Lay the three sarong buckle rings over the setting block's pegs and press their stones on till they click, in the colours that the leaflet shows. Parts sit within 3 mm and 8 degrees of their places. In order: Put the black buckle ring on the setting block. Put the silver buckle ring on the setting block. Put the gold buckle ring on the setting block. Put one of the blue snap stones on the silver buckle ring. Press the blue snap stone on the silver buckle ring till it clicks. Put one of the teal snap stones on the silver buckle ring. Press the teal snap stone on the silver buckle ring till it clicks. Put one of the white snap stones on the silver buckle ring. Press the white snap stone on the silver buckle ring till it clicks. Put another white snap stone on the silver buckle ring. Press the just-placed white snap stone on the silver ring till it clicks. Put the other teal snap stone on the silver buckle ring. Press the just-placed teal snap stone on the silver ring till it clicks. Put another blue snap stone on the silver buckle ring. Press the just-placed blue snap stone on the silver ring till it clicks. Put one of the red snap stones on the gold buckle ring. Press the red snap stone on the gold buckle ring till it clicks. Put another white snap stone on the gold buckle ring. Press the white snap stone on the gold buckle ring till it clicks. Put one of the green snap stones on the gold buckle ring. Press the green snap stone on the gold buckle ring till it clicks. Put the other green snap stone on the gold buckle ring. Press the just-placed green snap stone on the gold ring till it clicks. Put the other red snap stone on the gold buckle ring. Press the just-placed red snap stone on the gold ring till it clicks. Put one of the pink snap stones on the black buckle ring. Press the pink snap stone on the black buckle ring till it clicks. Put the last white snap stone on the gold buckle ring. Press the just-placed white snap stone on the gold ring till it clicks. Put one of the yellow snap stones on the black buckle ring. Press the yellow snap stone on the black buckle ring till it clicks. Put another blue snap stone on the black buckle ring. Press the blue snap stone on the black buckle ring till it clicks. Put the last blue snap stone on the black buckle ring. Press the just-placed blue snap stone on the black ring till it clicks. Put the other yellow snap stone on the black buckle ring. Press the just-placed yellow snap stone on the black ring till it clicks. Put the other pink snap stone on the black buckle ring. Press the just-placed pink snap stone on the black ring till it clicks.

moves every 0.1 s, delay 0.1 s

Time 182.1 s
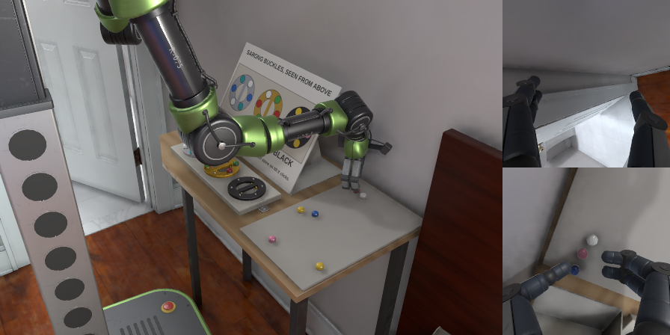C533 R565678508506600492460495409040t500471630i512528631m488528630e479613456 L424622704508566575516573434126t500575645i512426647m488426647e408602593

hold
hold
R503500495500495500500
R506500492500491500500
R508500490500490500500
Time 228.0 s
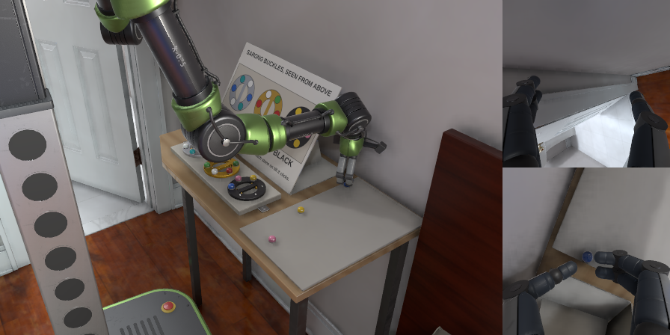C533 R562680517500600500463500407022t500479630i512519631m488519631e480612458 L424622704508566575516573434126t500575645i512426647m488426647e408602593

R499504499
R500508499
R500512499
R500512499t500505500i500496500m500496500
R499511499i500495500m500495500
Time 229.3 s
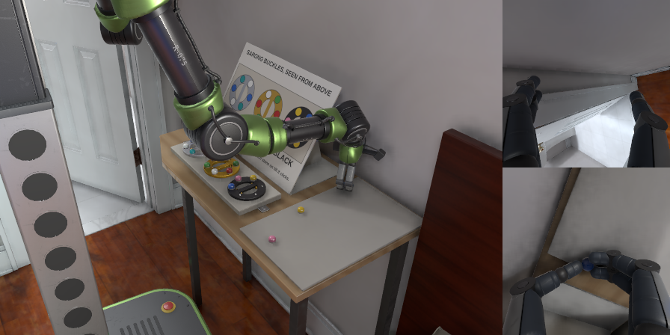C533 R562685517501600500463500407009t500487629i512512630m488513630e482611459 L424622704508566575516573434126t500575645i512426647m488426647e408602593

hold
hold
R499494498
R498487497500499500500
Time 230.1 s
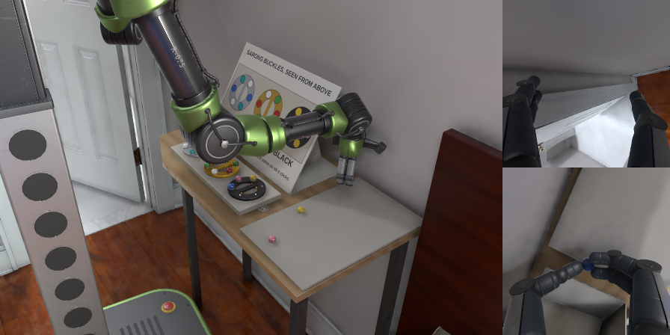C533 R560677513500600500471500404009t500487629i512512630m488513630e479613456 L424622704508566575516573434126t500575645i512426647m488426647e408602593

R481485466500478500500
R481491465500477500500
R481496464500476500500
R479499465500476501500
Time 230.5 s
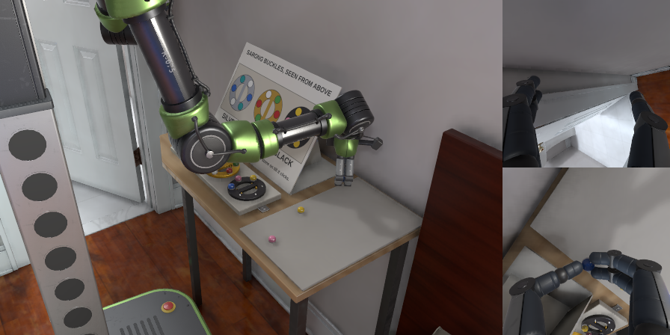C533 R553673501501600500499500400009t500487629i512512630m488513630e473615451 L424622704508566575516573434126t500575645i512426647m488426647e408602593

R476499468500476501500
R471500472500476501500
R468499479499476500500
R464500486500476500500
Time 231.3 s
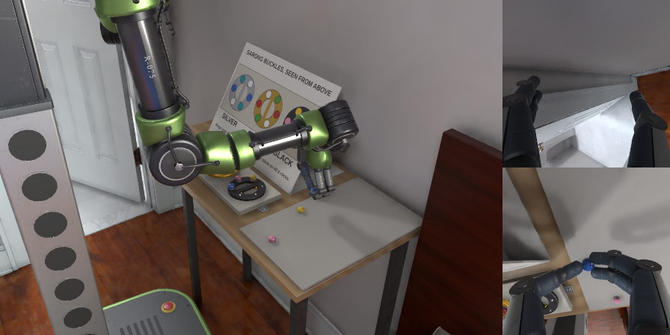C533 R533673493501600500548500412009t500487629i512512630m488513630e461617446 L424622704508566575516573434126t500575645i512426647m488426647e408602593

R464500517500476501500
R465499519500476500500
R466500520501476500500
R466500520500477500500
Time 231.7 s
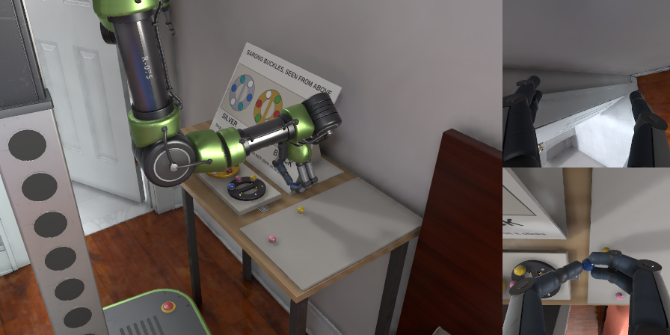C533 R522673499501600500570499429009t500487629i512512630m488513630e458617445 L424622704508566575516573434126t500575645i512426647m488426647e408602593

R466500521500478501500
R466500520500481501500
R468501519501487501500
R472502517
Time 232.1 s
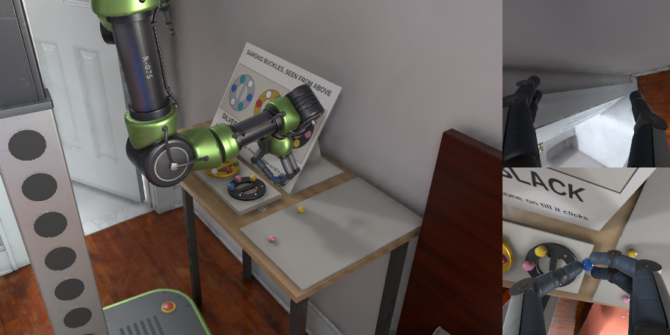C533 R511673506500600500584499446009t500487629i512512630m488513630e456617445 L424622704508566575516573434126t500575645i512426647m488426647e408602593

R480504511
R488505506
R495505502
R498505500
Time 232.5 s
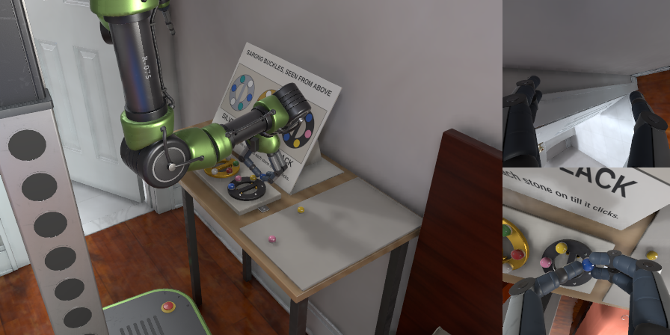C533 R505675509500600500585500448009t500487629i512512630m488513630e455617444 L424622704508566575516573434126t500575645i512426647m488426647e408602593

hold
hold
R500500499
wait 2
R499504499
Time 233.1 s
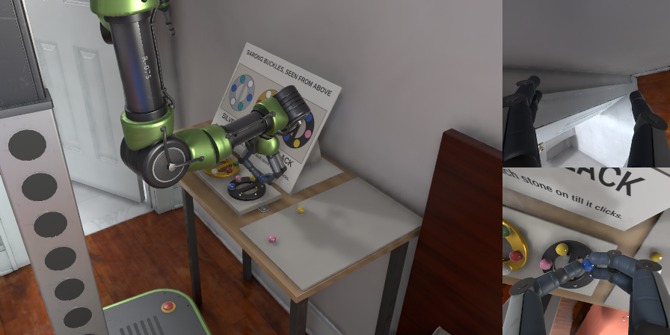C533 R505676509500600500585500448009t500487629i512512630m488513630e455617444 L424622704508566575516573434126t500575645i512426647m488426647e408602593

R499509500
R498512500
R499511499
R499508499
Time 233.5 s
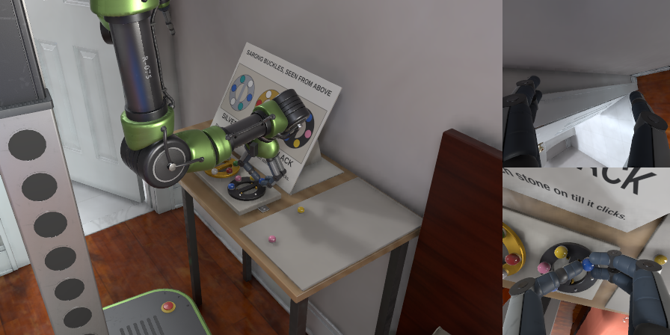C533 R505679510500600500585500447009t500487629i512512630m488513630e455617444 L424622704508566575516573434126t500575645i512426647m488426647e408602593

R500506498t500501500m500498499
R500504499
hold
R500501499t500501500m500499500
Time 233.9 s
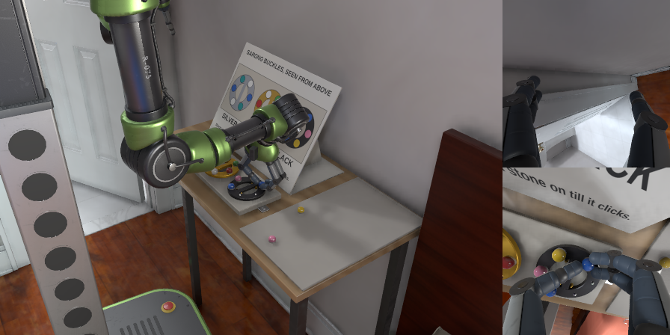C533 R505681510500600500585500447009t500487629i512512630m488513630e455617444 L424622704508566575516573434126t500575645i512426647m488426647e408602593

Rt500500499i500501500m500501500
Rt500498499i500503500m500503500
Rt500497500
Rt500498500
R499498498t500498500
R500493498t500499500i500501500
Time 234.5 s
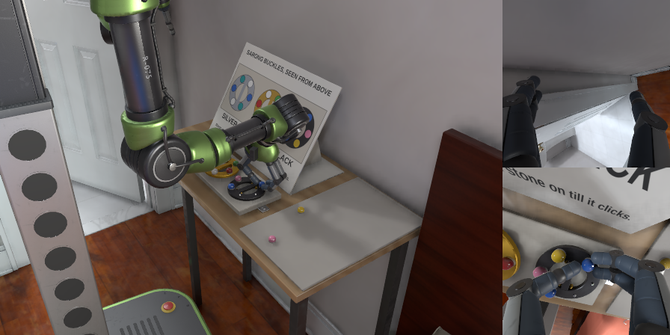C533 R505681510500600500585500447014t500484629i512515630m488515630e455617444 L424622704508566575516573434126t500575645i512426647m488426647e408602593

R501487497
R507486495
R511488492
R511494492
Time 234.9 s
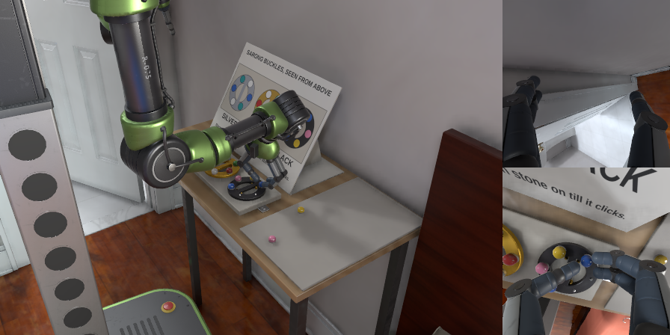C533 R507677508500600500585500447015t500483629i512516630m488516630e455617444 L424622704508566575516573434126t500575645i512426647m488426647e408602593

R507499494
R503505497
R500509498
R499512499
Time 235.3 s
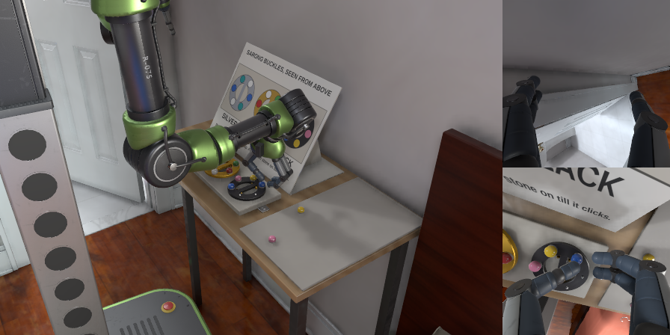C533 R509678507500600501585500447015t500484629i512516630m488516630e456617445 L424622704508566575516573434126t500575645i512426647m488426647e408602593

R499514499t500499501
R499513498
R500511498t500496504
Rt500495506
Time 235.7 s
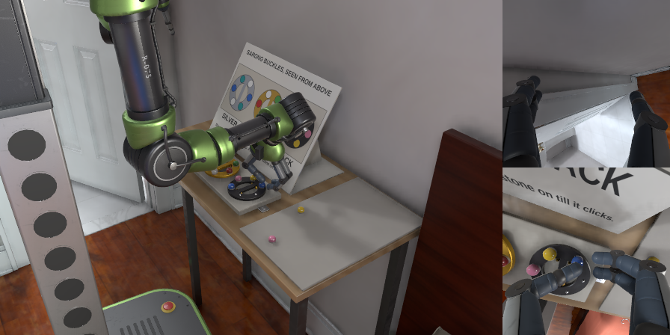C533 R508679508500600501585501448012t500487625i512516630m488516630e456617445 L424622704509566575516573434126t500575645i512426647m488426647e408602593

Rt500493507
Rt500492508
R500509497t500491509
R500506497t500486509i500503500m500503500
R500500497t500485510
R502493495499501500500t500484510
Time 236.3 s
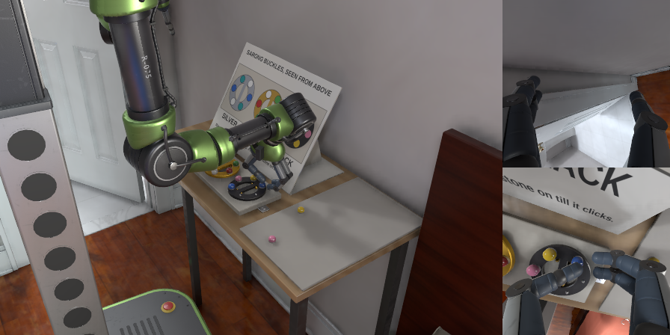C533 R509679508500600501585501448014t500486626i512517630m488517630e456617445 L424622704509566575516573434126t500575645i512426647m488426647e408602593

R505487492499504500500t500484509
R514485484499508499500t500486506
R526486474499514499500t500495501
R536490465500518499500t500507496
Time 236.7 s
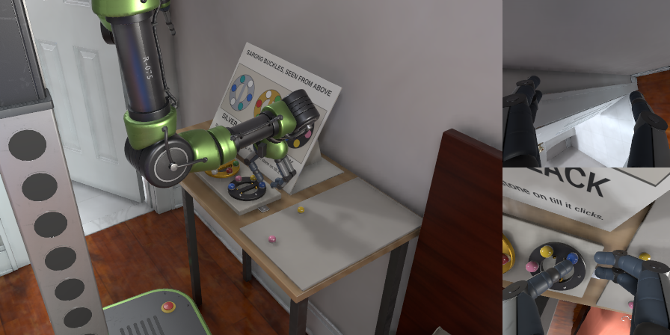C533 R512675505500600500582500443032t500470635i512519630m488518630e456617445 L424622704508566575516573434126t500575645i512426647m488426647e408602593

R541497461500521500500t500510495
R538505463500519500500
R532513470499514500500t500504497
R522516479
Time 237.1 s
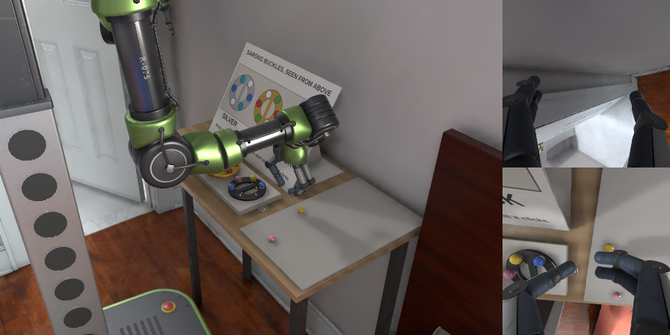C533 R524674493499600501568501427023t500479631i512519630m488519630e458617445 L424622704508566575516573434126t500575645i512426647m488426647e408602593

R512515489
R504512495
R500508498
R500504498
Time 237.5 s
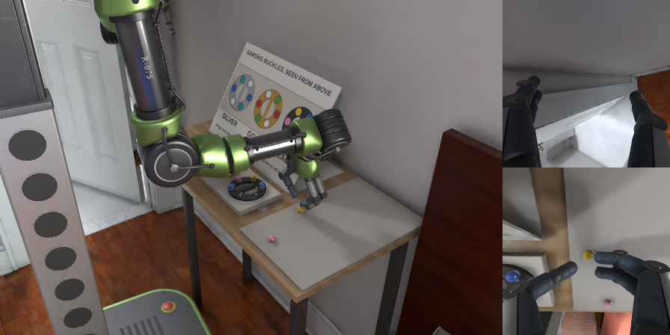C533 R529679489500600500565500424022t500480629i512519630m488519630e460617445 L424622704508566575516573434126t500575645i512426647m488426647e408602593

hold
hold
hold
R499505498
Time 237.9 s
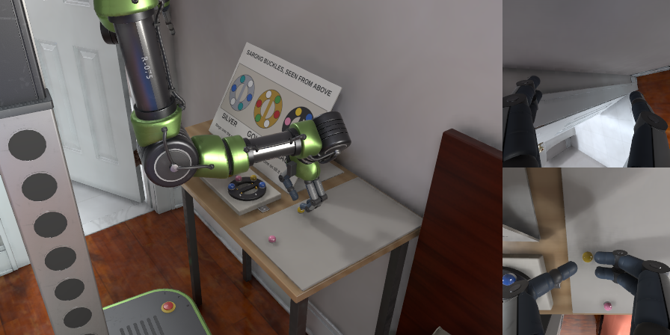C533 R529680489500600500565500424022t500480629i512519630m488519630e460617445 L424622704508566575516573434126t500575645i512426647m488426647e408602593

R499509498
R499513498
R499513498t500504500i500496500m500496500
R500511499i500495500m500495500
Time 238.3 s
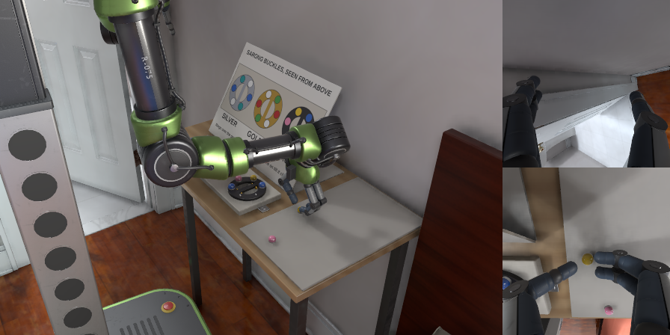C533 R529684489500600500565500424021t500480629i512518630m488518630e460617445 L424622704508566575516573434126t500575645i512426647m488426647e408602593

R500508499t500504500
R500504499t500504500i500495500m500495500
Rt500504500i500495500m500495500
Rt500504500i500495500m500495500
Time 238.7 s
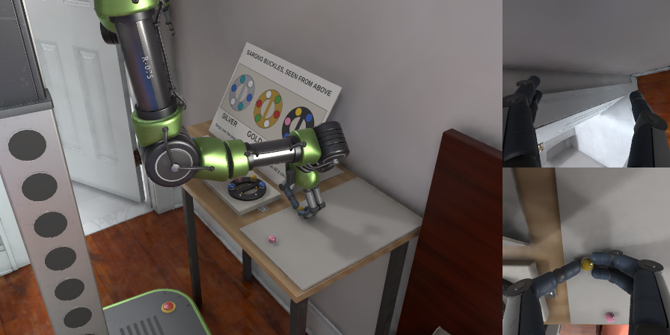C533 R529686489500600500565500424010t500485629i512513631m488512630e460617445 L424622704508566575516573434126t500575645i512426647m488426647e408602593

Rt500499500i500501500m500495500
R500501499t500501499i500499499m500500499
Rt500502499i500498499m500500499
hold
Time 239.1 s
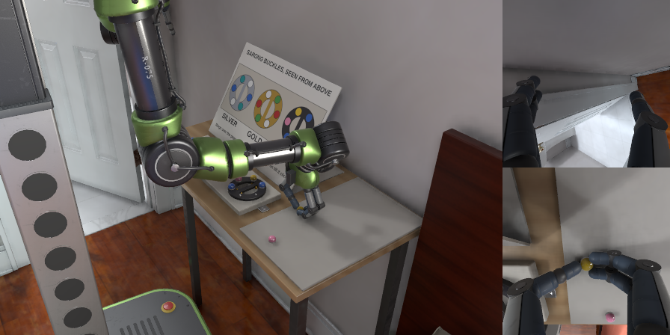C533 R529686489500600500565500424009t500485629i512512631m488511630e460617445 L424622704508566575516573434126t500575645i512426647m488426647e408602593

hold
R500494499
R499487499
R493477500501499500500
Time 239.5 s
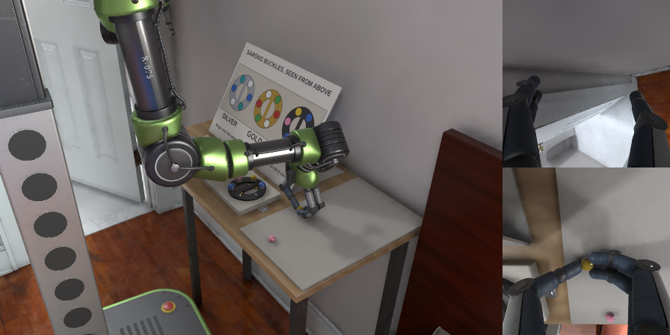C533 R529684489500600500565500424009t500486629i512512631m488511630e460617445 L424622704508566575516573434126t500575645i512426647m488426647e408602593

R484471503501496500500
R469471507500492500500
R455475511500488500500
R443484515500485500500
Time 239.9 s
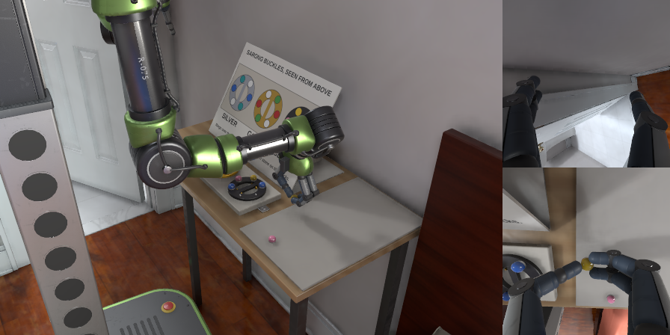C533 R521675491500600500570500429009t500486629i512512631m488511630e454617443 L424622704508566575516573434126t500575645i512426647m488426647e408602593

R438491516500484500500
R440497516500484500500
R446500514500485501500
R455502511501489501500
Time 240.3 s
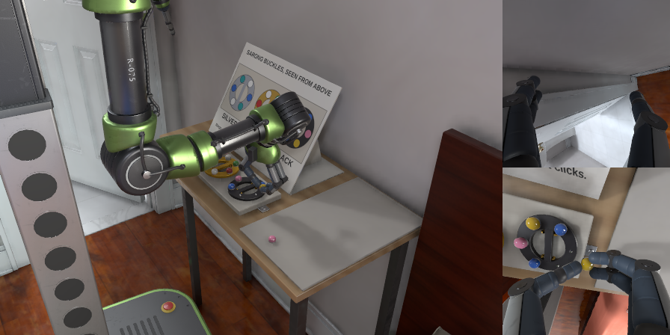C533 R501673497501600499582499442009t500486629i512512631m488511630e445617437 L424622704508566575516573434126t500575645i512426647m488426647e408602593

R464503509501493501500
R477504505
R488505503
R495505500
